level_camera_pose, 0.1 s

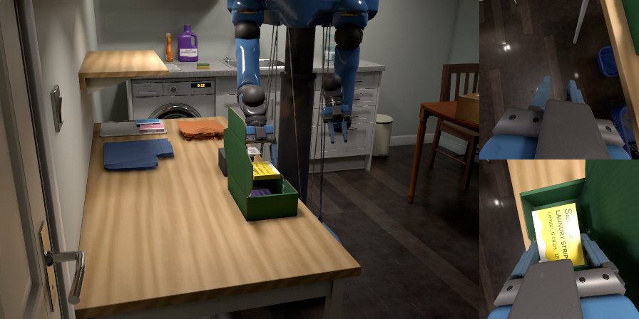R 73 504 1328, 11 89 -44, -97 0 -24, 83. L 372 493 1577, 8 82 -57, -99 14 8, 35. Base. Camera 626, 0 34 94, 100 -1 0
R518626582511589456403500476083 L593623644508582443401514508035 B500500500

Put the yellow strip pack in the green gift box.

R518632582511589456403500476081
